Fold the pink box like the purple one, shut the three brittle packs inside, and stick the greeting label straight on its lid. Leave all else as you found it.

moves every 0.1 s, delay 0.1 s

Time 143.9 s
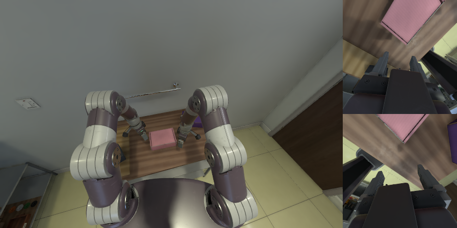C548 R522682348499600502550498587094e531561317 L448679355509600501572494431060e447564316 E500548

R516507498499519500500 L460504482498476509500
R513505499500515500500 L456505481499474505500
R515506498500517500500 L457505480499476502500
R518508497500521500500 L460504481500477500500
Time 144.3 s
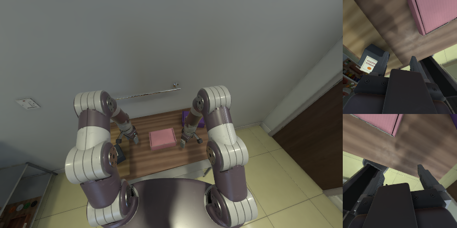C548 R530686347500600501575499567094e535563320 L427681347501600500594499466060e438563313 E500548

R518508498500520500500 L460504482501477498500
R516507498500517500500 L459505481502476496500
R516507498500518500500 L459505481503476494500
R517507498500519500500 L460505482503477493500
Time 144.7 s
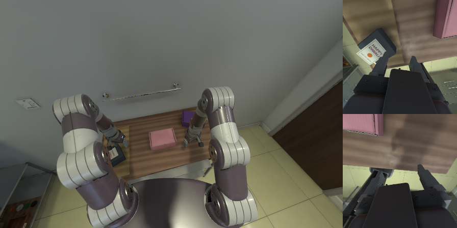C548 R537690346500600501591500542094e540566322 L409683340508599506600492501060e424565308 E500548

R515506498500517500500 L459505481503477492500
R514506498500516500500 L458504481503476491500
R516507498499518500500 L460504482502477491500
R518508498499520500500 L462504483501478490500
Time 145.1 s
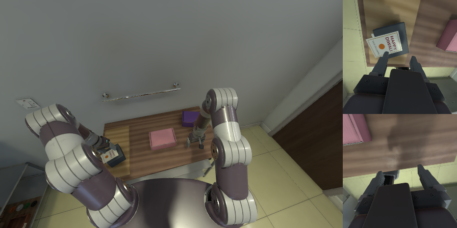C548 R543692346500600500598500520094e545568325 L393686333518597513593479530060e409570301 E500548

R516507498500517500500 L461504483501477489500
R513504499500513500500 L461504483500478489500
R507502499500507500500 L476503488500486494500
L493501495
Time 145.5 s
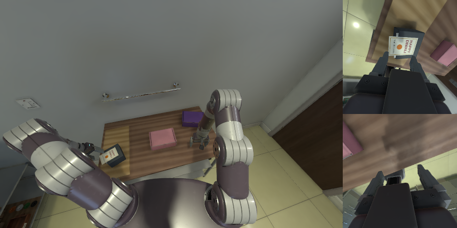C548 R548695346500600500600500500094e549570326 L379688327528594520576465555060e397577294 E500548

R502500499 L501499499
hold
hold
hold
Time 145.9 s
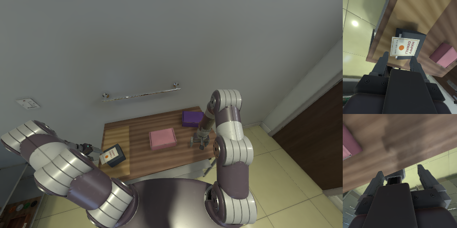C548 R548695346500600500600500500094e548570326 L378688326527594520576466556060e396577293 E500548

hold
hold
R502499498
L502498500
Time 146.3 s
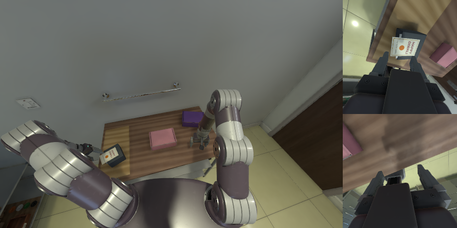C548 R548695346500600500600500500094e549570326 L378688327527594520576466555060e397577294 E500548

R501499498
hold
hold
hold
L503516501
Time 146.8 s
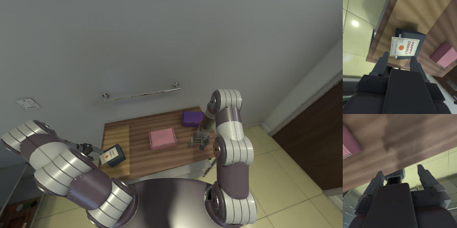C548 R548695346500600500600500500094e549570326 L378688327527594520576466555060e397576294 E500548

L505532503
L505535503500500500500
L505528503
L507522504
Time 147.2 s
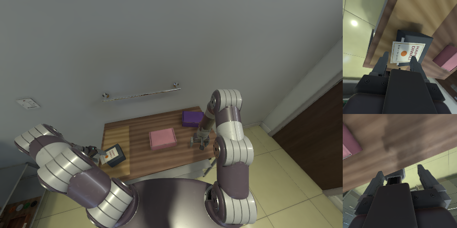C548 R548695345500600500600500500094e549570325 L381703329528594520576466555060e394587297 E500548

L509516504
L507505503
L505495502
L503491501
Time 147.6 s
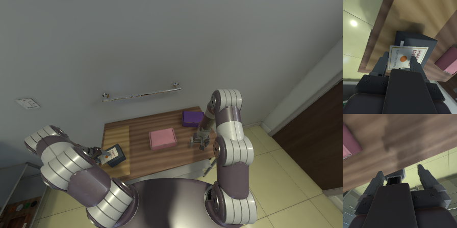C548 R548695345500600500600500500094e549570326 L383704330527594520576466556061e395590299 E500548

L502490500
L503490501
L504490502
L505490502
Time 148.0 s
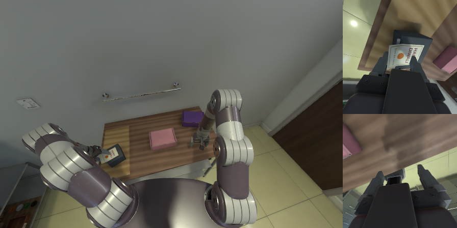C548 R548695345500600500600500500094e549570326 L384701331527594520576466555060e396586299 E500548

R501499499 L506491502
L504494501
L502497500
hold
